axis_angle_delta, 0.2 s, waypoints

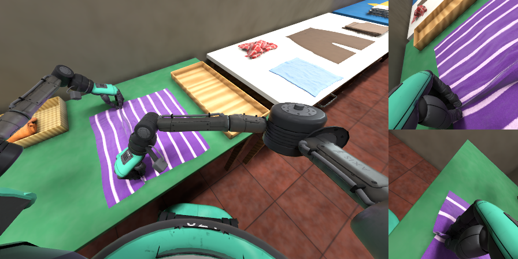R 248 216 17, -1 0 -100, -60 80 0, 0, tips 14 36 125, 19 50 125, 3 47 125, -12 47 122, -28 49 110. L 570 427 17, 1 -1 -100, -61 80 -1, 0, tips 14 -35 125, 21 -50 126, 4 -49 126, -12 -50 122, -27 -49 110. Base. Head 5 47. Camera 136 7 475, 57 6 -82, 9 -100 -1

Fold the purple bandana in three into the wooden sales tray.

right position: 0.3 -0.2 1.3; rotation: 0.02 0.97 -0.24 0.1; thumb: 0.7 4.4 -2.5; index: -0.1 -2.5 -1.3; middle: 0.3 -1.2 -0.7; ring: 0.0 0.1 0.0; little: 0.0 0.1 0.0
left position: -0.2 0.2 1.3; thumb: 0.3 -2.8 -1.1; index: -0.2 1.2 -0.6; middle: 0.0 0.8 -0.4; ring: 0.0 0.2 0.0; little: 0.0 -0.1 0.0
base: 0.0 0.0 0.0
head: 0.2 -0.1
